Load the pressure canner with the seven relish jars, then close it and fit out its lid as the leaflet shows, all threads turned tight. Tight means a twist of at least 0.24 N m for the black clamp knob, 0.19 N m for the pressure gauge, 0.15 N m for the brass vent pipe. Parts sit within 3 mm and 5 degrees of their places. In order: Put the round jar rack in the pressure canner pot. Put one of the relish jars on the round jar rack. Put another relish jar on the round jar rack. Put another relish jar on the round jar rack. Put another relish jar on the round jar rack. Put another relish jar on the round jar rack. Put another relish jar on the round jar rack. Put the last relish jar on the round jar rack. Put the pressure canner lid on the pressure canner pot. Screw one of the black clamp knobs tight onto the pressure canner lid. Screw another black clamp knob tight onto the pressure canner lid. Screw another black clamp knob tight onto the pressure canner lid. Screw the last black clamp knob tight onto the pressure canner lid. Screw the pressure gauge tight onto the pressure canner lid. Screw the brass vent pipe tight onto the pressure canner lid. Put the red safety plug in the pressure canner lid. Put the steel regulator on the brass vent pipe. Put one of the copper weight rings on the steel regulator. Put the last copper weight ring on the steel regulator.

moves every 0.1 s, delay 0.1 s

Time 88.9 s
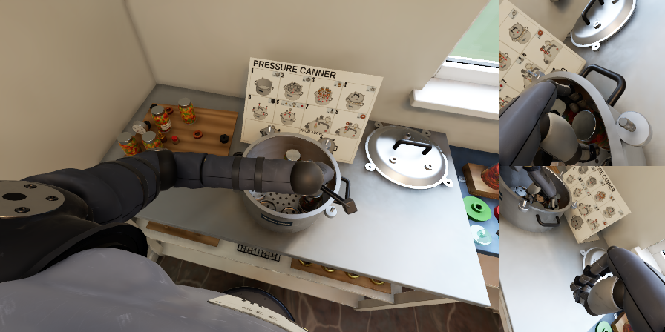C557 R625608288499600500458500591000t514542623i523549625m506550625r490542560l479540554e628584193 L550652331499600501436500423059t515490625i524417626m507416625r490459563l478460558e454607320 E525557

Lr500500502
Lr500500502
Lr500500502l501500501
L500498500r500500502l501500501
L500489500
L498478501r500501501e500492508
L492463505500497500500r500501501e497487512
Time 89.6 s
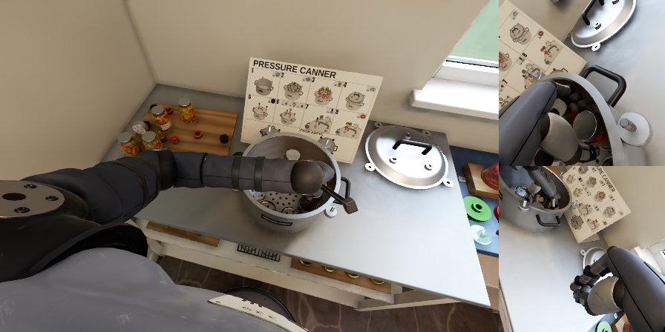C557 R625608288499600500458500591000t514542623i523549625m506550625r490542560l479540554e628584193 L550650331499600501436500423059t515490625i524417626m507416625r490459565l479461559e454606320 E525557

L483455509500494500500e493485513
L468463518500489500500e480487510
L453479527500484500500e466490505
L444492532500481500500e457492500
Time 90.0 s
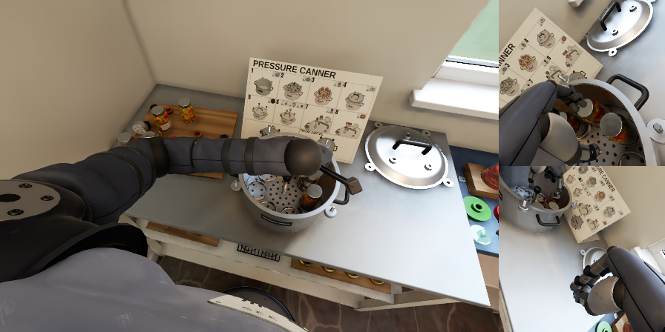C557 R625609288499600500458500591000t514542623i523549625m506550625r490542560l479540554e627584193 L543635335499600501443501418059t515490625i524417626m507416625r490460566l479461559e449601325 E525557

L442500534500480500500e456492497
L441503534500480500500e456491494
L442503532500480500500e458490492
L441504530500479500500e459488490
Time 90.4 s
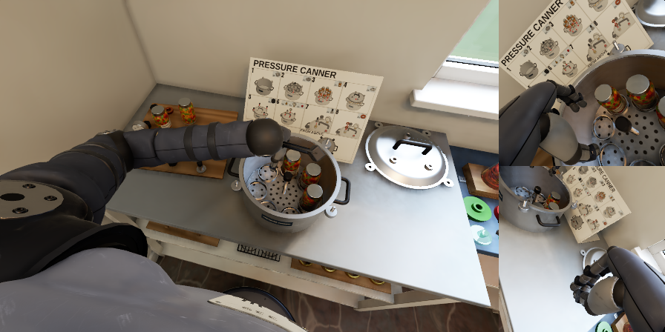C557 R625608288499600500458500591000t514542623i523549625m506550625r490542560l479540554e628584193 L519633349500600501469501405059t515490625i524417626m507416625r490460566l479461559e431597324 E525557

L440505528500479500500e461486489
L439505527500480501500e462484488
L438506525500480501500e464483487
L438506523500480500500e466481486
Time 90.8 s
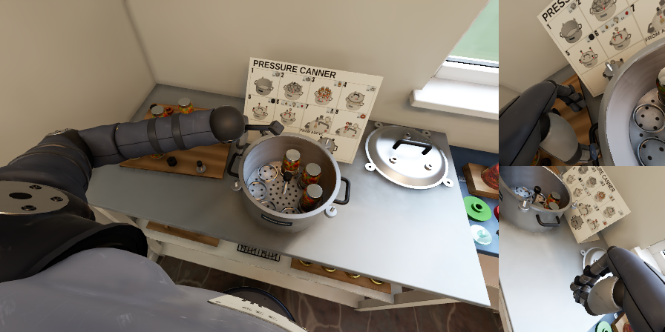C557 R625608288499600500458500591000t514542623i523549625m506550625r490542560l479540554e628584193 L493635361500600500499500400059t515490625i524417626m507416625r490460566l479461559e413591319 E525557

L438507521500480500500e468480486
L437507519500480500500e470478486
L436507517500480500500
L435507517500480500500
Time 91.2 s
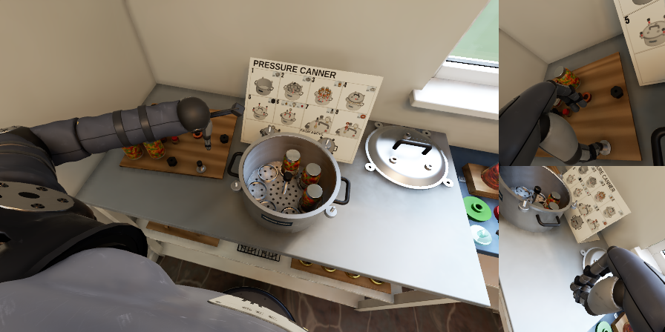C557 R625609288499600500458500591000t514542623i523549625m506550625r490542560l479540554e628584193 L467638370500600500528500404059t515490625i524417626m507416625r490460566l479461559e399583313 E525557

L436508516500480500500
L437508516500480500500
L438507516500480501500
L445506514500483501500
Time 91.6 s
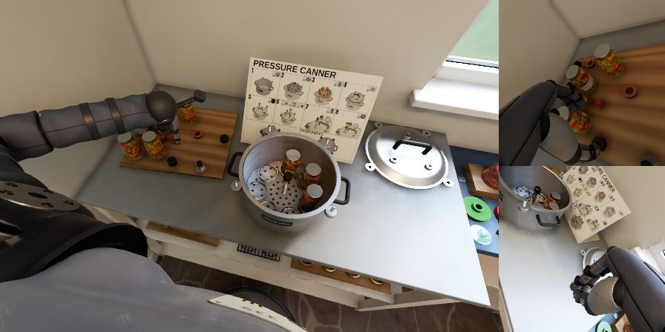C557 R625608288499600500458500591000t514542623i523549625m506550625r490542560l479540554e628584193 L436642378500600500558500419059t515490625i524417626m507416625r490460566l479461559e389572307 E525557

L455506511500486500500
L469506508500490500500
L481505504500494501500
L492503502
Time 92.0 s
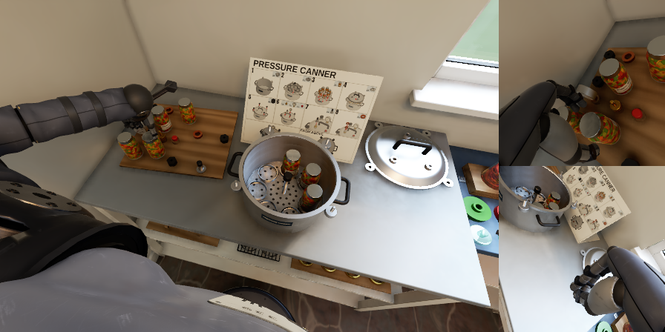C557 R625608288499600500458500591000t514542623i523549625m506550625r490542560l479540554e628584193 L420644382500600500571499430059t515490625i524417626m507416625r490460566l479461559e388569306 E525557

L498501501500499500500
hold
hold
hold
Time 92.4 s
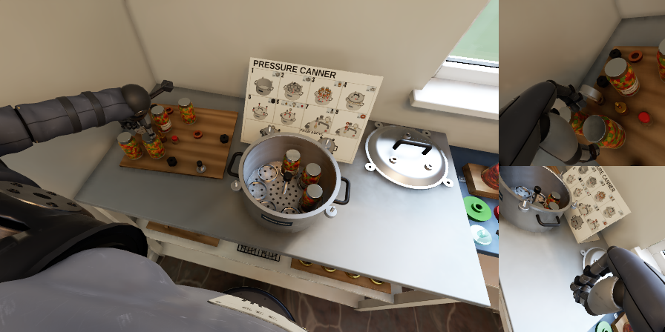C557 R625608288499600500458500591000t514542623i523549625m506550625r490542560l479540554e628584193 L417645383500600500573500432059t515490625i524417626m507416625r490460566l479461559e388570306 E525557

hold
hold
hold
L501500499
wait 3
L499508501
